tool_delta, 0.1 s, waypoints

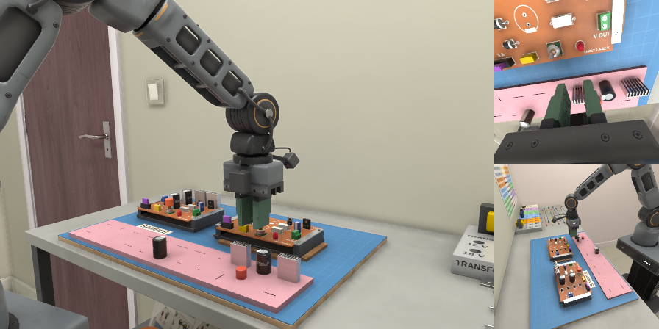R 9 213 669, 0 100 0, 80 0 -60, 22. Base. Camera 306, 0 17 99, 100 1 0

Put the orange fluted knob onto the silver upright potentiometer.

R451519505500499500504 B501500499
